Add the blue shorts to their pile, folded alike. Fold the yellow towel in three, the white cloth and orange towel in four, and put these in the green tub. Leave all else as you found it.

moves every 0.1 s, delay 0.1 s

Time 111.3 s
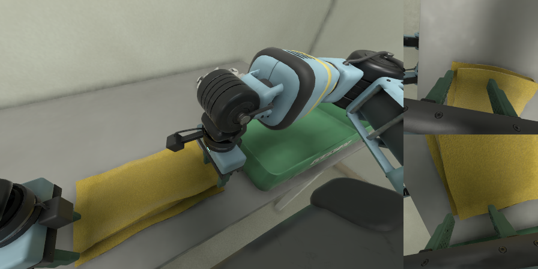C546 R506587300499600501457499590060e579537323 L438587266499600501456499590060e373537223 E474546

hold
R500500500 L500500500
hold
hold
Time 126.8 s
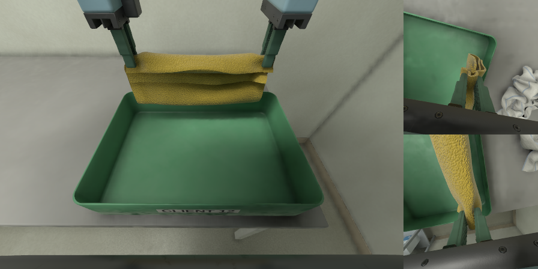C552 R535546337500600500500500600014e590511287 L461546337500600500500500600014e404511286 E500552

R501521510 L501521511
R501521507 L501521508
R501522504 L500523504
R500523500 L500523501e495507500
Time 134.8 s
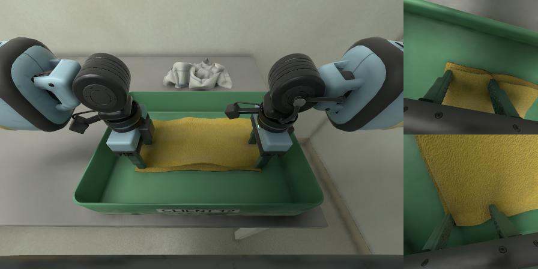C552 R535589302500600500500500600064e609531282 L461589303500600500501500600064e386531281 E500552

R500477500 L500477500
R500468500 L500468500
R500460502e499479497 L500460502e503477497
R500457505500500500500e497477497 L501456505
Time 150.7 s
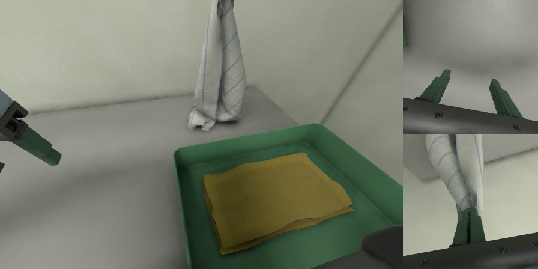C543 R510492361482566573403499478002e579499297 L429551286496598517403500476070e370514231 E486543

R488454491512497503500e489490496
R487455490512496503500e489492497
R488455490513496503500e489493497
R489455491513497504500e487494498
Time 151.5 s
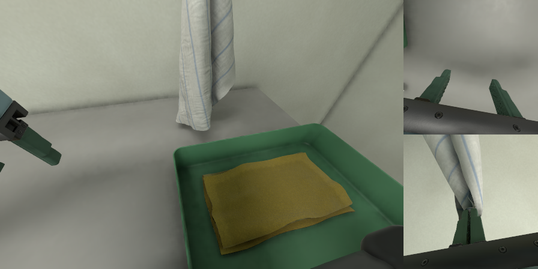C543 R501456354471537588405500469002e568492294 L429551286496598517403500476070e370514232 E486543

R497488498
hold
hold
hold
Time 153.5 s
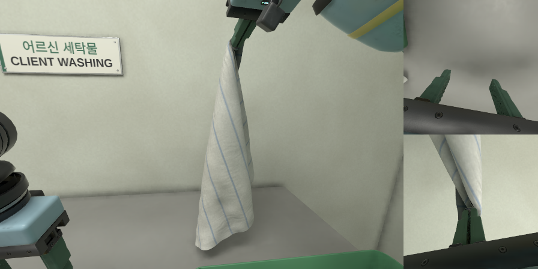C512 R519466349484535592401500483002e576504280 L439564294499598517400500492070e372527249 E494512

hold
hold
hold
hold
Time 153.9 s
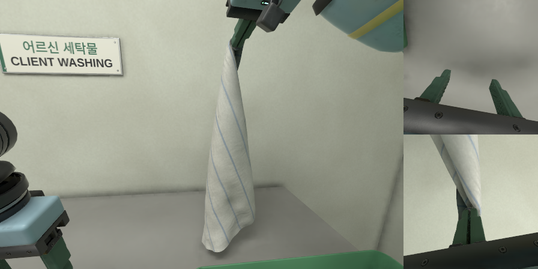C512 R519466349484535592401500483002e576504280 L439564294499598517400500492070e372527249 E494512

hold
hold
hold
hold
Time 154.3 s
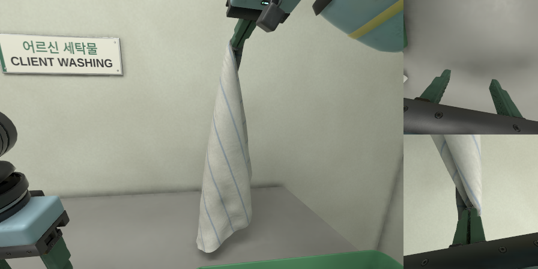C512 R519466349484535592401500483002e576504280 L439564294499598517400500492070e372527249 E494512

hold
hold
hold
hold
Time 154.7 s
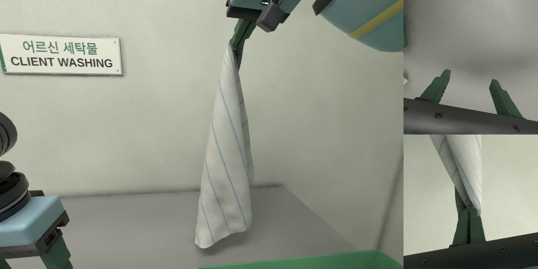C512 R519466349484535592401500483002e576504280 L439564294499598517400500492070e372527249 E494512

hold
hold
hold
hold
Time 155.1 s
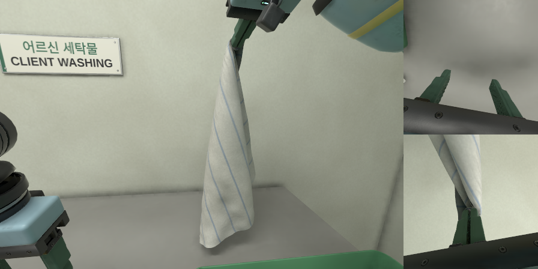C512 R519466349484535592401500483002e576504280 L439564294499598517400500492070e372527249 E494512

hold
hold
hold
hold
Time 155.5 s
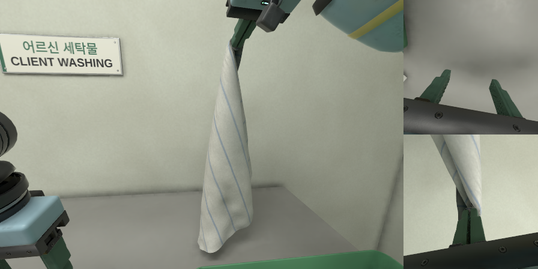C512 R519466349484535592401500483002e576504280 L439564294499598517400500492070e372527249 E494512

hold
hold
hold
hold
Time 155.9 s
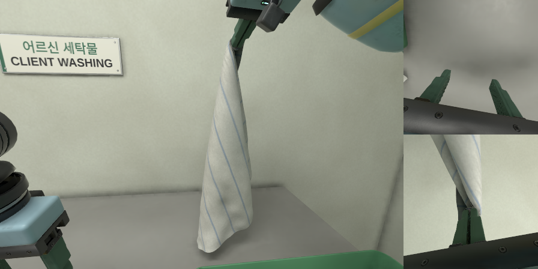C512 R519466349484535592401500483002e576504280 L439564294499598517400500492070e372527249 E494512

hold
hold
hold
hold
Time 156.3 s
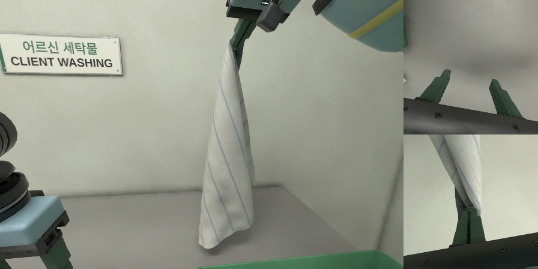C512 R519466349484535592401500483002e576504280 L439564294499598517400500492070e372527249 E494512

hold
hold
hold
hold
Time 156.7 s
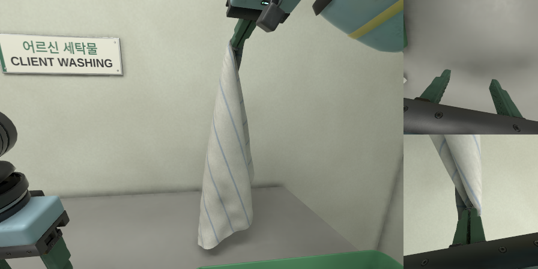C512 R519466349484535592401500483002e576504280 L439564294499598517400500492070e372527249 E494512

hold
hold
hold
hold
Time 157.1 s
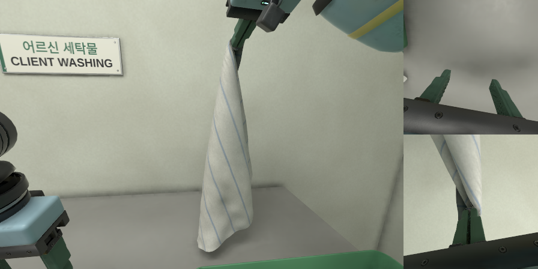C512 R519466349484535592401500483002e576504280 L439564294499598517400500492070e372527249 E494512

hold
R498496499502496500500
R496491497503493501500
R495487495504489502500
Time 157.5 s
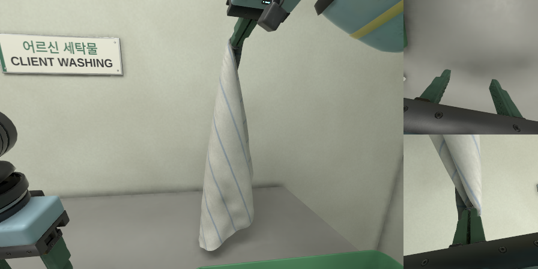C512 R518464348477532592403499476002e577505280 L439564294499598517400500492070e372527249 E494512

R494484494505487502500
R493482493506486503500
R492483493506485503500
R492483494506485502500
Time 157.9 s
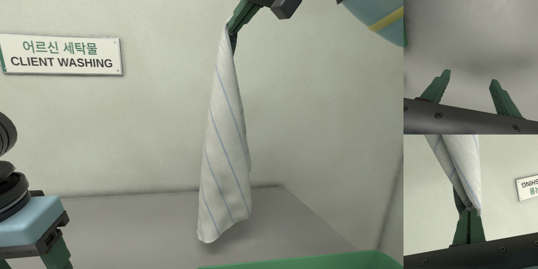C512 R515457345460524588409499459002e580506280 L439564294499598517400500492070e372527249 E494512

R492483494505486502500
R493486495504489502500
R496490496503492502500
R498495498502496501500
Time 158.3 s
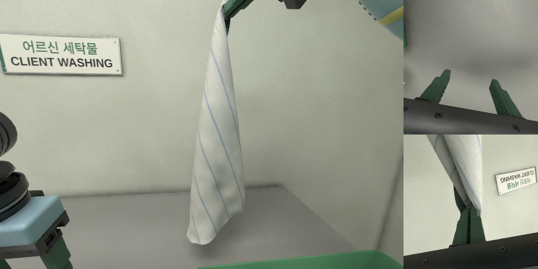C512 R513451343445518581417500444002e580507281 L439564294499598517400500492070e372527249 E494512

hold
hold
hold
hold
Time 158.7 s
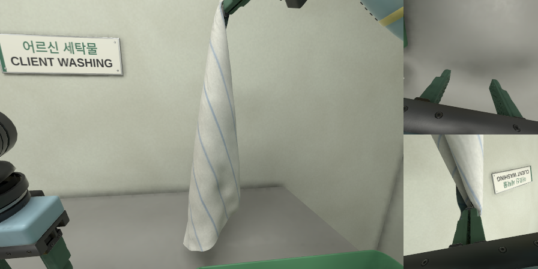C512 R512451343444517581418500443002e580507281 L439564294499598517400500492070e372527249 E494512

hold
B500502500
B499504500
B499507500
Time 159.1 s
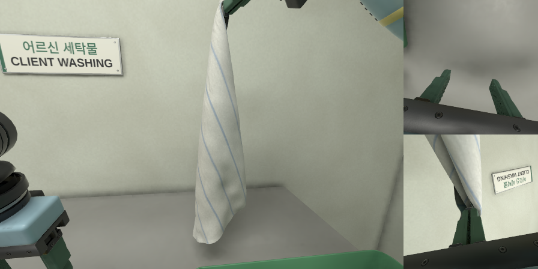C512 R512451343444517581418500443002e580507280 L439564294498598517400500492070e372527248 E494512

B499509500
B499512500
B498514500
B498517499
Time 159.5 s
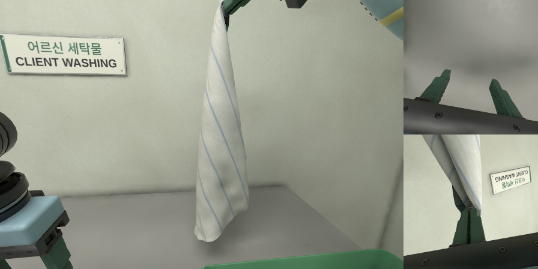C512 R512451343444517581418500443002e581507281 L439564294498598517400500492070e373527249 E494512

B497519499
B497521500
B497522500
B497524500
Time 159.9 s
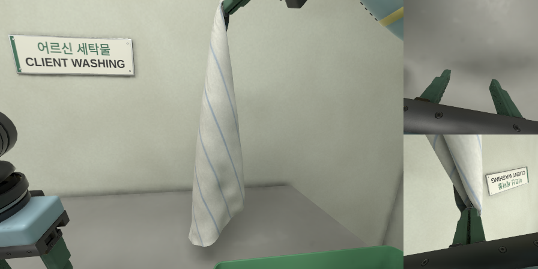C512 R512451343444517581418500443002e580507281 L439564294498598517400500492070e372527249 E494512

B497527499
B496529500
B496530500
B496532500
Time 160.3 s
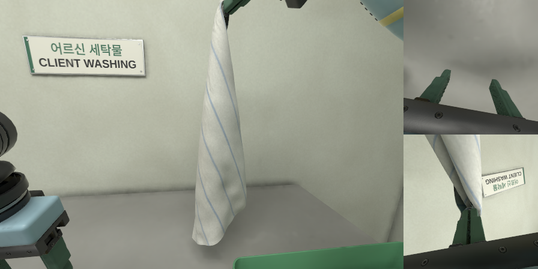C512 R512451343444517581418500443002e582507281 L439564294499598517400500492070e374527249 E494512

B496534499
B495535499
B495536499
B495537500
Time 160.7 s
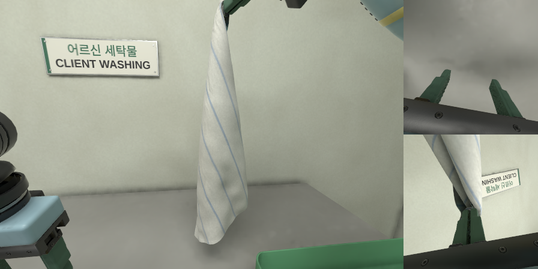C512 R512451343444517581418500443002e580507281 L439564294499598517400500492070e372527249 E494512

B495538500
B495538499
B495540499
B495540499
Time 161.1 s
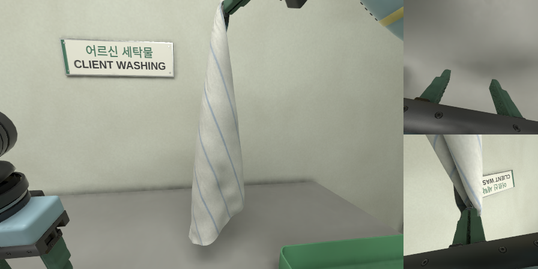C512 R512451343444517581418500443002e580507281 L439564294498598517400500492070e372527249 E494512

B495541500
B495540500
B495541499
B495541499
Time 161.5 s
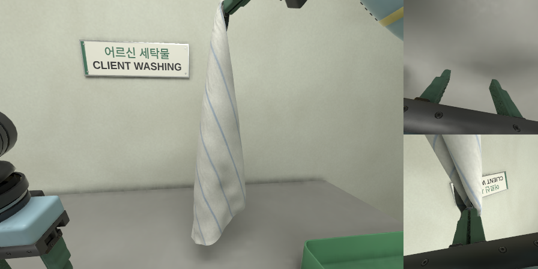C512 R512451343444517581418500443002e580507281 L439564294499598517400500492070e372527249 E494512

B495541499
B495540500
B495539500
B495539499
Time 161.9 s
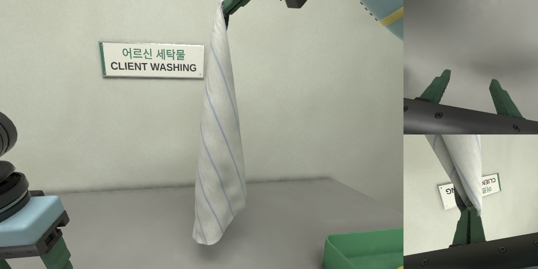C512 R512451343444517581418500443002e580507281 L439564294499598517400500492070e372527249 E494512

B495538499
B495538499
B495537500
B495535500
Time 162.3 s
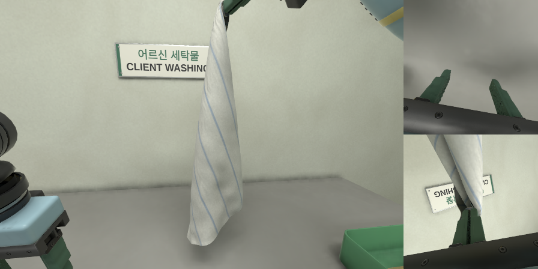C512 R512451343444517581418500443002e580507281 L439564294499598517400500492070e372527249 E494512

B496534500
B496532499
B496530499
B496529499
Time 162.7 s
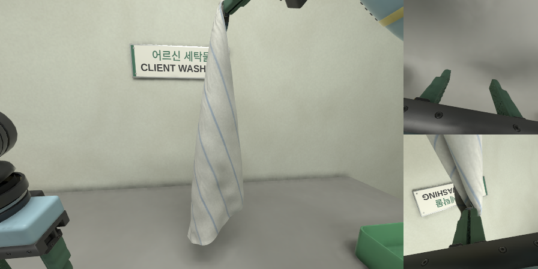C512 R512451343444517581418500443002e581507281 L439564294499598517400500492070e374527249 E494512

B497528500
B497525500
B497523500
B497521500
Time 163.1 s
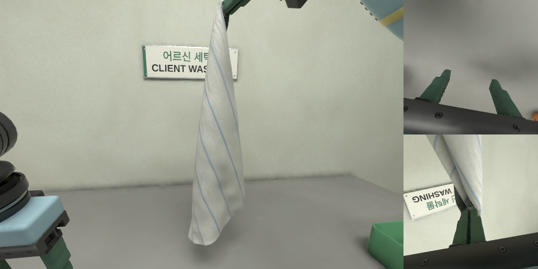C512 R512451343444517581418500443002e581507281 L439564294499598517400500492070e373527249 E494512

B497520500
B498517499
B498515499
B498512500
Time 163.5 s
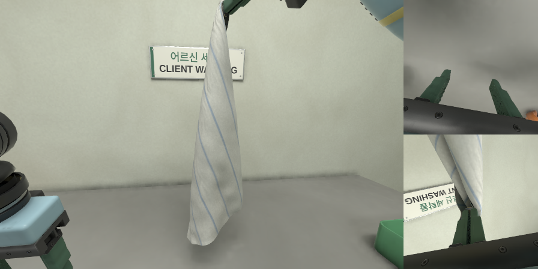C512 R512451343444517581418500443002e581507281 L439564294499598517400500492070e373527249 E494512

B499510500
B499508500
B499505500
B500502500
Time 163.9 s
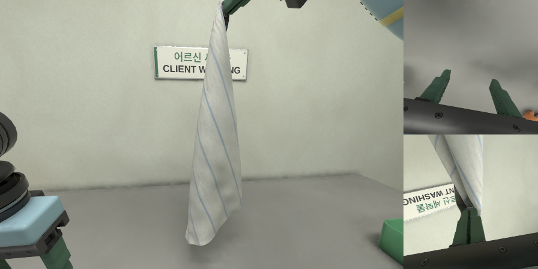C512 R512451343444517581418500443002e580507281 L439564294499598517400500492070e372527249 E494512

hold
hold
hold
hold
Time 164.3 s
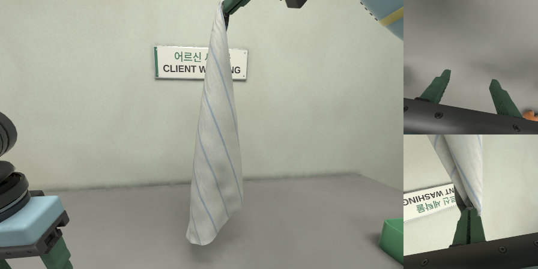C512 R512451343444517581418500443002e580507281 L439564294499598517400500492070e372527248 E494512

hold
hold
hold
hold
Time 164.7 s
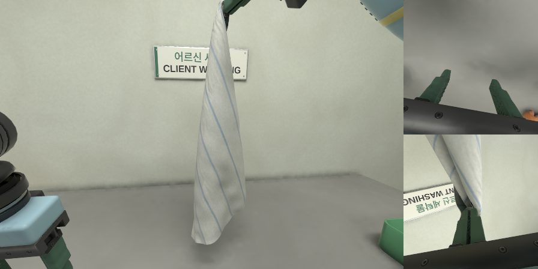C512 R512451343444517581418500443002e580507281 L439564294499598517400500492070e372527249 E494512

hold
hold
hold
hold
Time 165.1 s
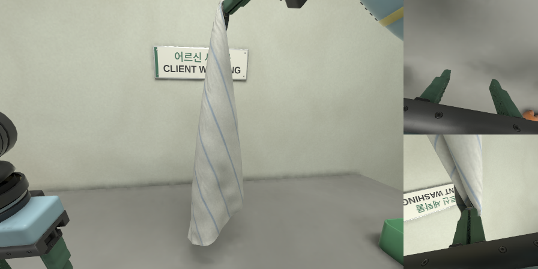C512 R512451343444517581418500443002e580507281 L439564294499598517400500492070e372527249 E494512

hold
hold
hold
hold
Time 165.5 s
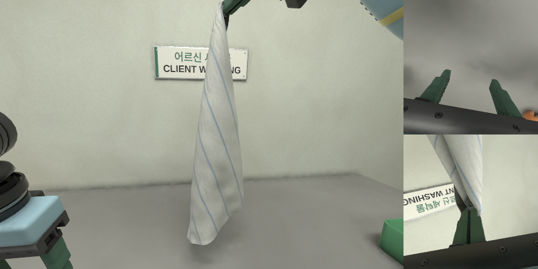C512 R512451343444517581418500443002e580507281 L439564294499598517400500492070e372527249 E494512

hold
hold
hold
hold
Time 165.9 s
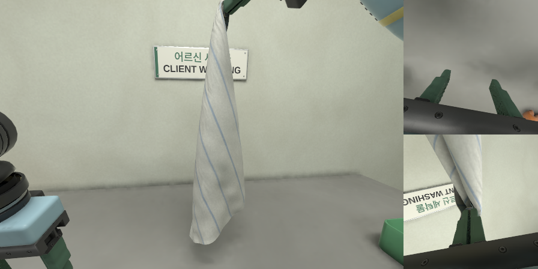C512 R512451343444517581418500443002e580507281 L439564294499598517400500492070e372527249 E494512

hold
hold
hold
hold
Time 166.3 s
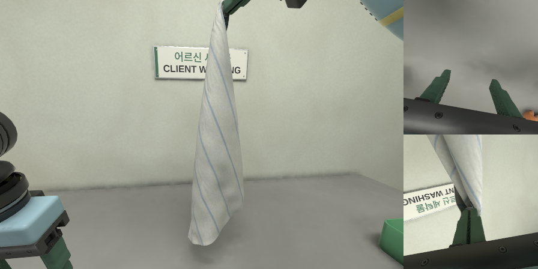C512 R512451343444517581418500443002e580507281 L439564294499598517400500492070e372527249 E494512

hold
R499500499499498501500 L498498503502502500500
R498500498498496502500 L496496507504504499500
R496500497497494503500 L495495510507506498500
R495501496496493504500 L494494512508508498497
R494501495496493504500 L494493513509508499500
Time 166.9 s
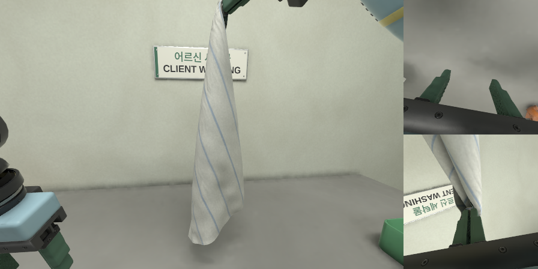C512 R511451342438518577422495438002e580508281 L437562297502597525400502499070e370528246 E494512

R495500495496492504500 L494493513509508499500
R495500495496492504500 L494494512509508498500
R495501495496492504500 L494494512509508498500e492515495
R494501495496492503500 L495493512509509498500e493515496
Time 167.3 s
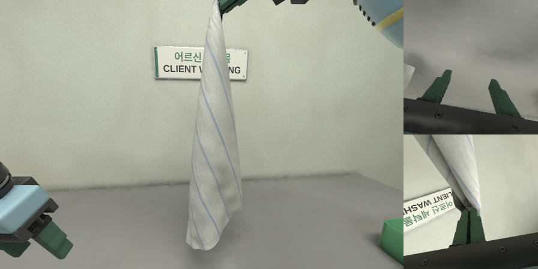C512 R509451340429518568430486430002e579509282 L434559303508593536401504511067e367532243 E494512

R494501495496492504500 L495494512509509498497e493510492
R494501494496493504500 L495493511509508498500
R495500494496493504500 L495494511509508498500
R495500495496492504500 L496494511509508498500
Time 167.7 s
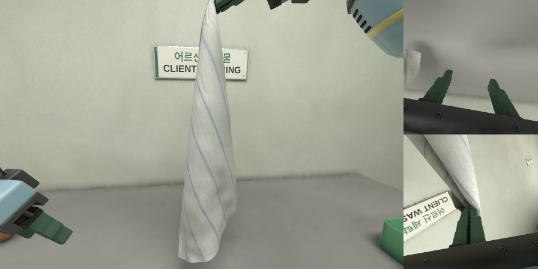C512 R506452337421518559439478424002e578510284 L432556308516587547403505525064e364536239 E494512

R494501495495492504500 L497494510509508499500
R494501495495492504500 L497493509510508498500
R494501494496492504500 L497494509510509498497
R494501494496492504500 L498495508509509498500
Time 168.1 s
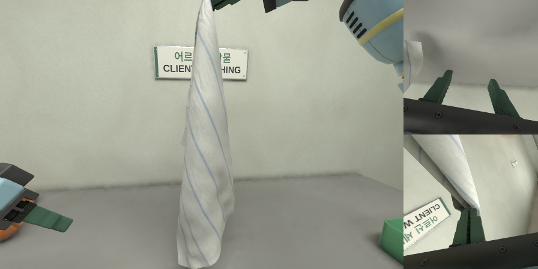C512 R504452335414517548449470419002e576512285 L431553312525579556407503537064e361540235 E494512

R495501495496492504500 L499494508509508498500
R495501495496493503500 L499494508508508497500
R494501494496493502500 L499494507508509497500
R493500493495493502500 L499495507507509495500
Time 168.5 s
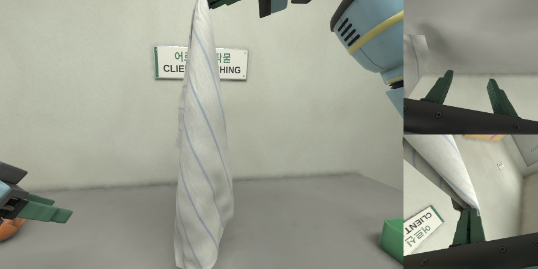C512 R502452333408515537460462416002e574513286 L431551315535571561413501549061e359543232 E494512

R494501494495493501500 L499495506506509494497
R494501494495493500500 L499495507505509494500
R494501493495493500500 L500494506505509494500
R494501493494493500500 L501495506506509493500
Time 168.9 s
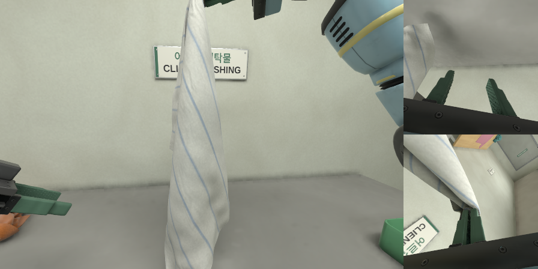C512 R499453330405516526470456416002e571512286 L430549318549562561420503561058e358546229 E494512

R494501494494493500500 L501495506506509493500
R493501494495493500500 L500495506506509494500
R494501494495494500500 L501494506506509494497
R494501494495494500500 L502495505505509493500
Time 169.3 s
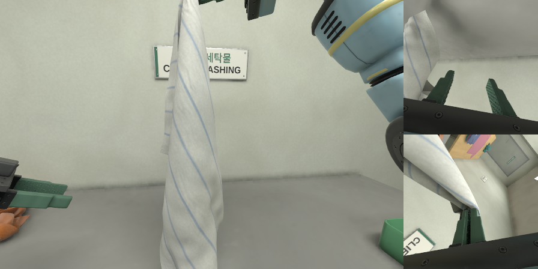C512 R496453328403518515478449417002e567510285 L431546321563551559430505571058e357549228 E494512

R493501493495493500500 L502495505505509493500
R493502493494493500500 L502495505506509494500
R493501493494493500500 L502496505506509494500
R494501493495493500500 L503495505506509493500e501504504
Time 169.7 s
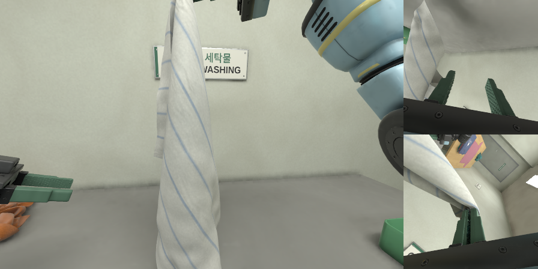C512 R493454325402519504486442420002e563508284 L431544323575540553441505580055e357552230 E494512

R494501493495493500500 L503495504506509494497
R493502494495493500500 L503495503506509494500
R493502494494493500500 L504497503505510494500
R493501493494494500500 L504496503505510494500
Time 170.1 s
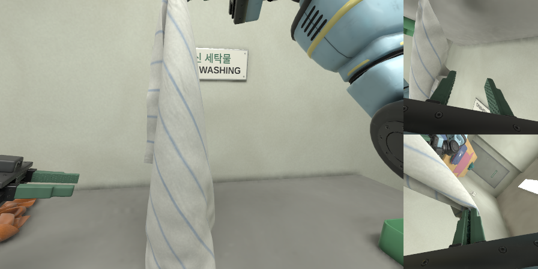C512 R491455322402518492494436423002e558506283 L433543325585528545452503588052e358555233 E494512

R494501493495494500500 L504495503506509494500
R495501494496495500500 L503497502505507495500
R496501496497496500500 L502498501503504496500
L502499500501502498500
